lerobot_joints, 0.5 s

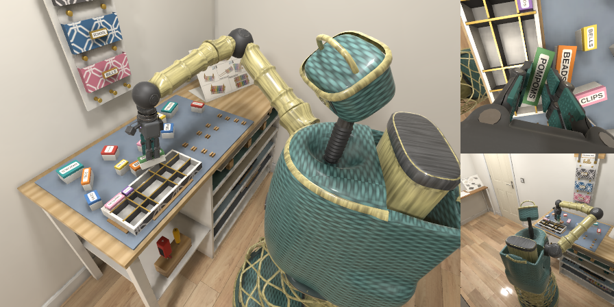R joints 124 36 69 112 114 75 19, 658 -48 136, 7 9 -99, 76 -64 -1, 27. Torso joints 437. Base. Camera 195 574 768, 18 -73 -66, -96 -27 3
{"j1.pos": 124.5, "j2.pos": 36.3, "j3.pos": 69.4, "j4.pos": 112.2, "j5.pos": 114.0, "j6.pos": 75.2, "j7.pos": 19.4, "grip.pos": 25, "t1.pos": 436.6, "forward.pos": 0.0, "left.pos": 0.0, "turn_left.pos": 0.0}

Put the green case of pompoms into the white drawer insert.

{"j1.pos": 120.6, "j2.pos": 32.0, "j3.pos": 72.9, "j4.pos": 108.9, "j5.pos": 114.6, "j6.pos": 74.3, "j7.pos": 3.7, "grip.pos": 19, "t1.pos": 436.6, "forward.pos": 0.0, "left.pos": 0.0, "turn_left.pos": 0.0}
